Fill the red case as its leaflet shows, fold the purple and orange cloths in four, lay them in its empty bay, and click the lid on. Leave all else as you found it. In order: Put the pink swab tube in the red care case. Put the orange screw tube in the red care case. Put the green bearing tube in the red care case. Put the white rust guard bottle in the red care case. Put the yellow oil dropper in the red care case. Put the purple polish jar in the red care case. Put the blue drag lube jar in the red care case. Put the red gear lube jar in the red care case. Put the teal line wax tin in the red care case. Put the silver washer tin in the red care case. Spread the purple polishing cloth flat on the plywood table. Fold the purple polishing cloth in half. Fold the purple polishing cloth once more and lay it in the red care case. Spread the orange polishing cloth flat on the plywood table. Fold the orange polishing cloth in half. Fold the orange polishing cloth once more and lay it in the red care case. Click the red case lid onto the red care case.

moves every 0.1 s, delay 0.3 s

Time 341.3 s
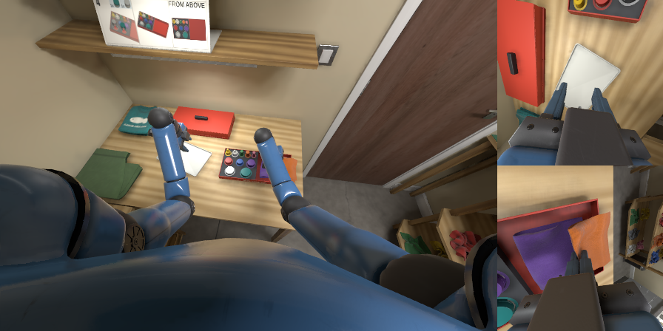C559 R531687356544590494589456487006e531636284 L420659369503597526486526404050e433644287

R485506502
R488506501500500499500
R491505501500500499500
R494503501
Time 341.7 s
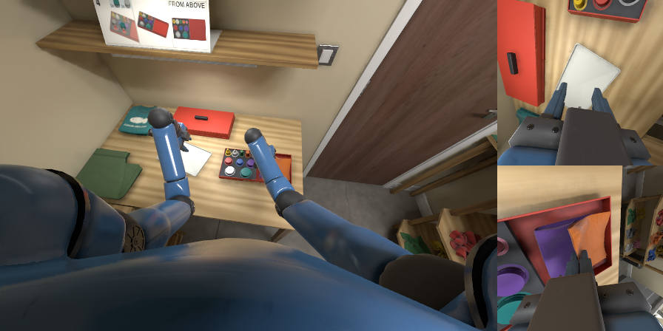C560 R524688357547588493587453487006e527632287 L420659368503597526486526404050e433644287

R498502500
hold
hold
hold
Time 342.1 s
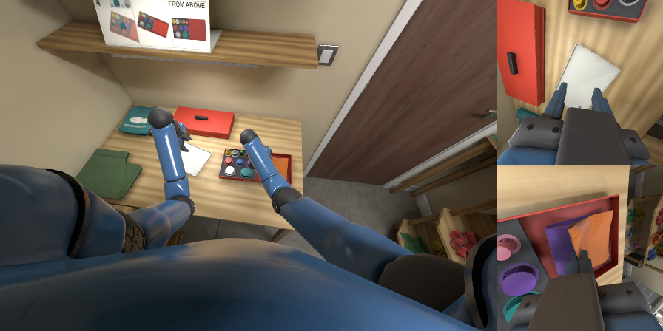C560 R521690358548588493587452487006e525631289 L420659368503597526486526404050e433644287

hold
R500499499500500499500
hold
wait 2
R500500500500500500518
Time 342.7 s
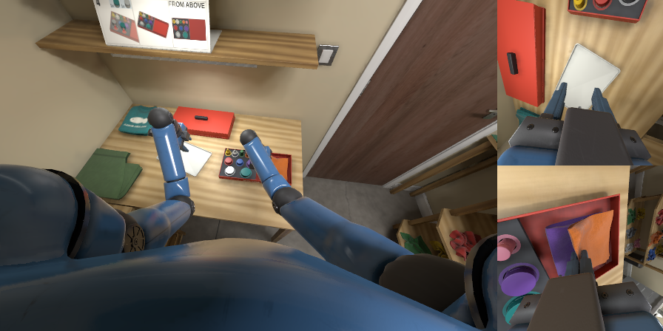C560 R521690358548587493587451487006e525631288 L420659368503597526486526404050e433644287

hold
hold
hold
hold
hold
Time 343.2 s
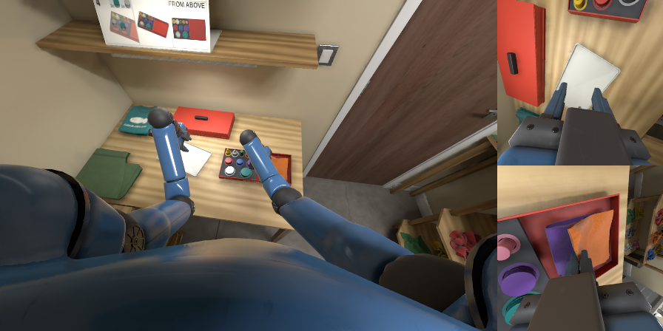C560 R521690358548587493586451487021e525631289 L420659369503597526486526404050e433644287

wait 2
R498495499500500501500
R495490499500500502500
R493484499500500504500
R493478499501500506500
R496475498502500509500
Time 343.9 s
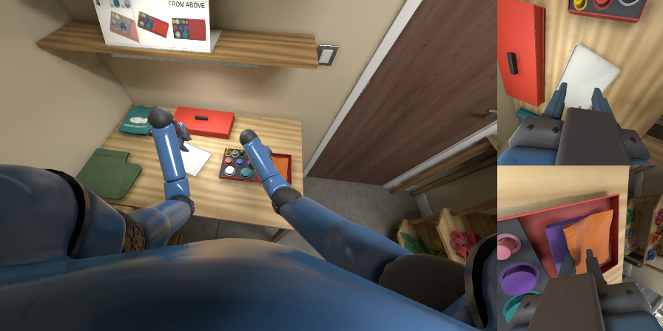C560 R521689357547588493587452487024e525631288 L420659368503597526486526404050e433644287

R500476497502500511500 L500499500
R502481497501500510500
R502490498
R501497500500500502500
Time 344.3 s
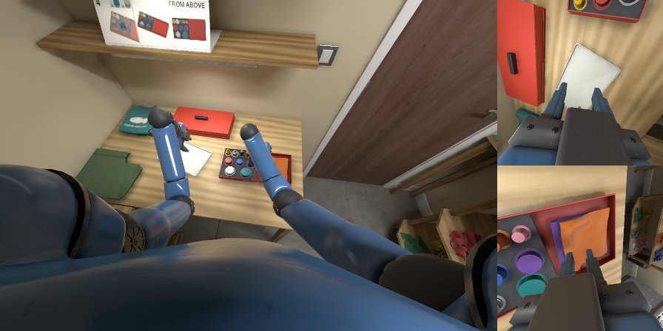C560 R518679357537593495592463487024e527634286 L420659369504597526486526404050e433644287

hold
hold
hold
B499501499
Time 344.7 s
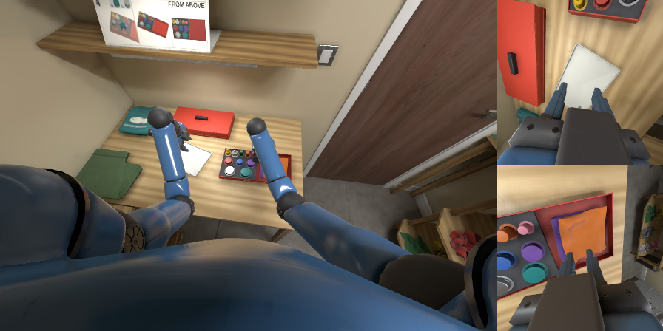C559 R519676356530595496594470487024e529635285 L420659369503597526486526404050e433644287

B500507493
B503518482
B505530469
B507541459
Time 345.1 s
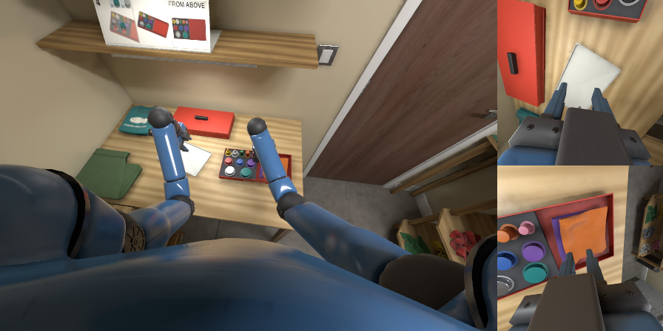C560 R519676356530595496594470487024e528635285 L420659369503597526486526404050e432644287

B509550451
B511554446
R499500500 B511555444
B510552447
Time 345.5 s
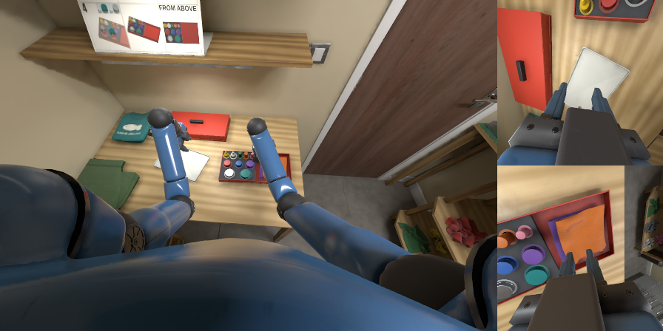C559 R518676357530595496594470486024e526635286 L420659369503597526486526404050e430644289

B509547451
B507539459
B505530469
B503518482
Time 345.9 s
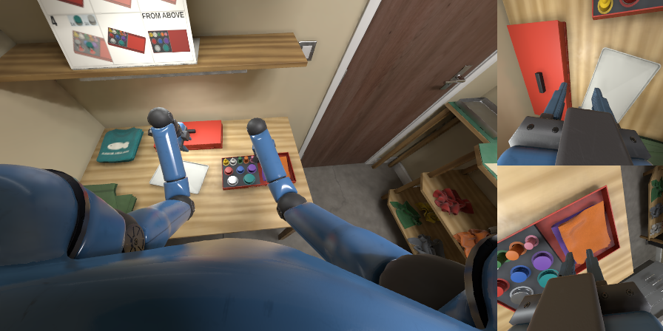C560 R519676356530595496594469487024e528635285 L420659369504597526486526404050e432644289

hold
R503499499500500500500
hold
hold
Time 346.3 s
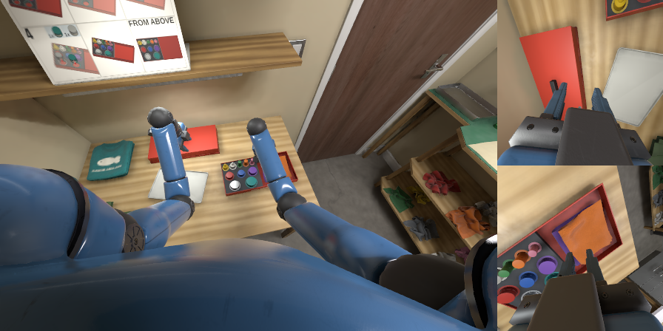C560 R519676356530595496594469487024e530635285 L421660368504597525486526404050e434644287

hold
hold
R503500499502499500500 L497502502499499500500 B500500500
R510500496504497501500 L497504504498498500500
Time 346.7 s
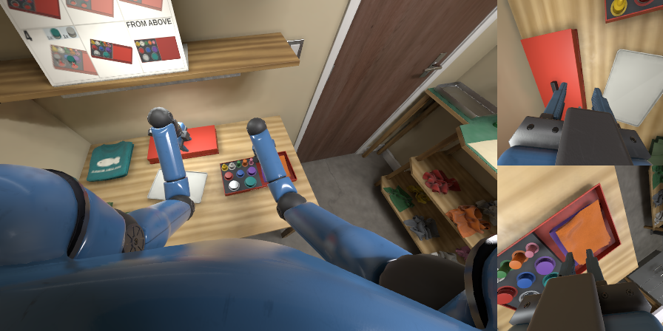C559 R518675356530595496594470487024e528635286 L420659369503597526486526404050e432644287

R517500492507495502500 L496506506498497500500
R522499490509493502500 L494508508497497501497
R525499489511492503500 L490510510496496501500
R527499489512491504500 L488512513496495500500
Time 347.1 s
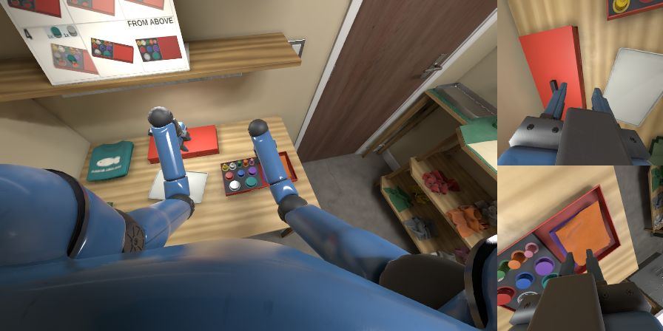C560 R522676355530596501595471488024e532639280 L419661370503597524488524404050e433643289

R528500488513490504500 L489513513496494500500
R528500487513489504500 L490512513496495500500
R528500487512489504500 L490511512496495500500
R528501487512490505500 L490510513496495500497
